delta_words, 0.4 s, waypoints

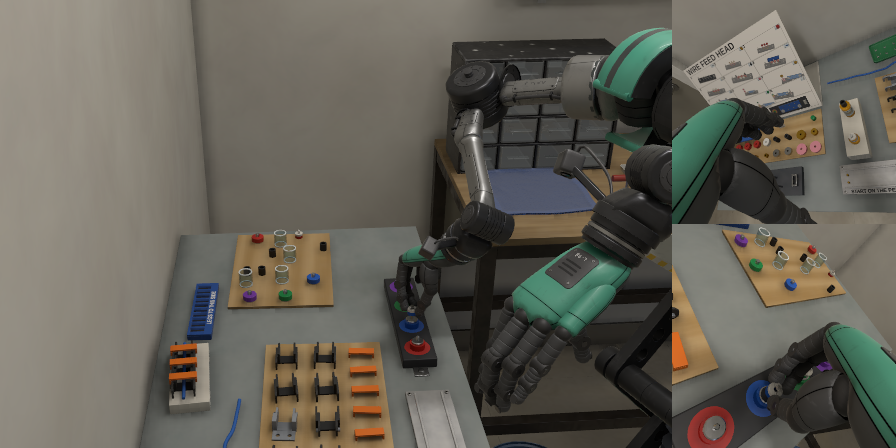R 128 769 1168, -10 99 -4, -64 -3 77, 7, tips 15 35 125, 24 59 126, 6 55 125, -10 41 59, -21 40 54. L 195 506 655, 0 100 0, 90 0 44, 96, tips 15 12 123, 21 -106 124, 4 -106 125, -13 -107 122, -28 -104 102. Base. Camera 827, 0 47 89, 100 0 0

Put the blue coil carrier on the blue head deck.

R down 10 tipaway 0 close 7t501506498i500495498m500499500r500500500l500500500 L right 0 tipaway 0 B500500500
